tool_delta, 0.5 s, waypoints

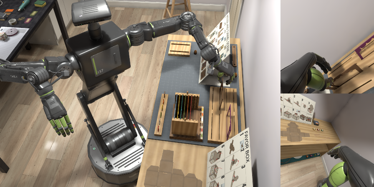R -387 949 720, 0 100 0, 54 0 -84, 96, tips 15 -12 123, 21 106 124, 4 106 125, -13 107 122, -28 104 102. L 385 1149 1103, 3 100 9, -98 1 21, 16, tips 15 -31 125, 23 -62 126, 7 -62 125, -10 -40 66, -21 -39 60. Base. Camera 1332, -5 74 67, 100 7 0

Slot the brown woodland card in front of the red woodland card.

R500500500 L501500518499500498501t500500500i500500500m500500500r500500500l500500500
